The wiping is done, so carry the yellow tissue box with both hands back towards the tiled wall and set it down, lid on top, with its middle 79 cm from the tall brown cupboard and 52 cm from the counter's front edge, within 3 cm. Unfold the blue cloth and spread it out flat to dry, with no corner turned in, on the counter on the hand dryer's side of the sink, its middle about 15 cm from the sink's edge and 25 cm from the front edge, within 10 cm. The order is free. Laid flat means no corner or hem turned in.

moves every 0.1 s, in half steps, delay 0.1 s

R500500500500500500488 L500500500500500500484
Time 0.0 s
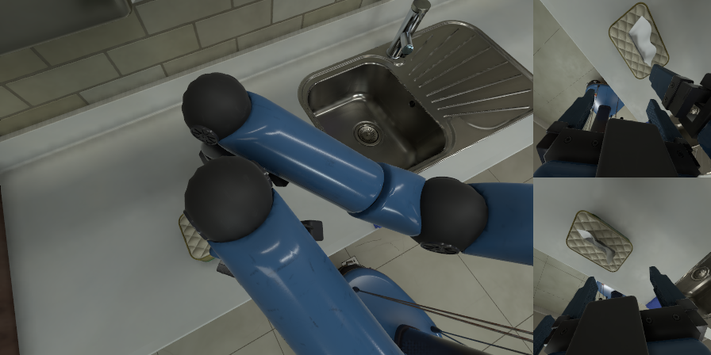C568 R482618294500600500531500595094e554584271 L487614267500600500531500595094e538571207

R501498497499496503500 L492496488508510504500
R499494496500488510500 L479488469519524511500
R500490493499482513500 L471484457530532516500
R497484485500478514500 L468482464534538518500
R494478480501474519488 L466480475535542520484
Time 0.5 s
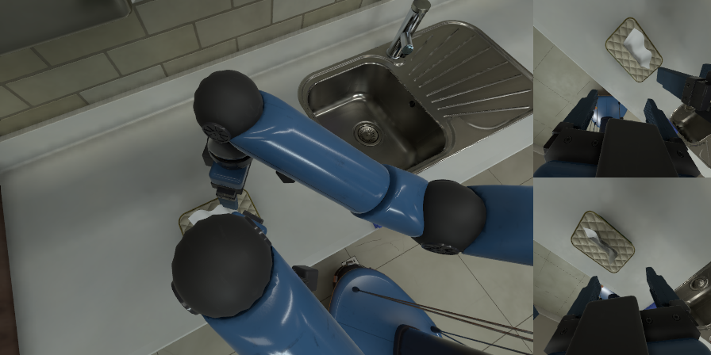C568 R481617294493600499521503598082e556587270 L482611261492598518549488586078e539582199

R493474478499472520500 L464480486535542520500
R491470480499472520496 L462482494535542520500
R491470480499472520500 L462482497535542520500
R492470477499472520497 L462480494535540520496
R491468472499472520500 L463480491538540520500
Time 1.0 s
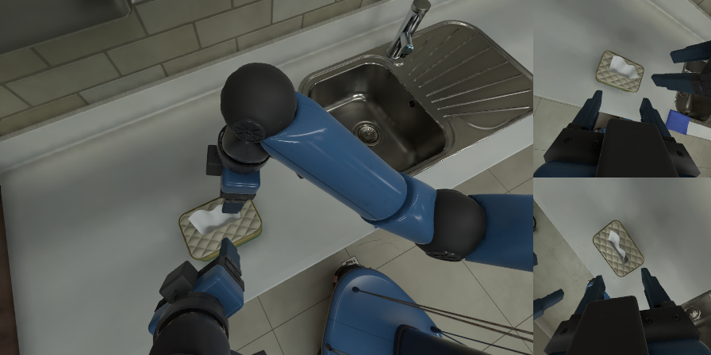C568 R479609287473596493491504599063e560592269 L471605257489582556584477549065e536593183

R490462471499474520500 L463480489538542520500
R489460469498476518500 L462480487535542520500
R489460469497476517500 L461478485535540520500
R489460469498478516500 L463480484538540520500
R488458467498478516500 L464480483538542520500
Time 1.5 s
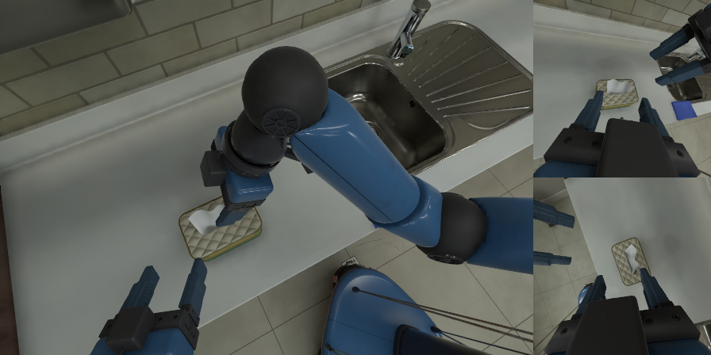C568 R476598278459590484467502594063e561593268 L460600254504556583599486505064e528590174

R488458467498480516500 L466482482534540518500
R490462471500482514500 L470482484530536519500
R495476482500488507500 L482488491518522512500
R499492496499496503500 L495496496
hold
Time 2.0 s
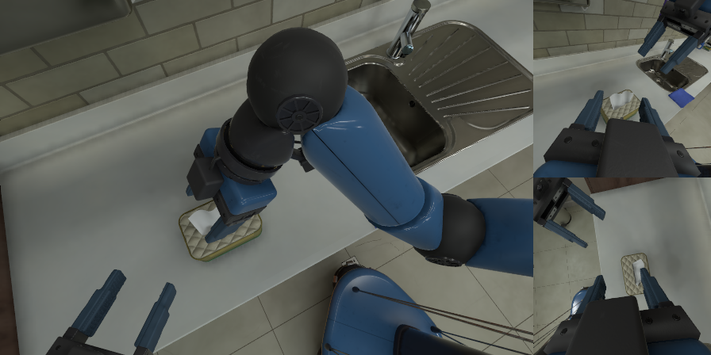C568 R473590272453586478455498589063e559592267 L454596250521539590597500478064e517578171

hold
hold
hold
R499502498 L500502500
R500508500e500508500 L500510500e500510500
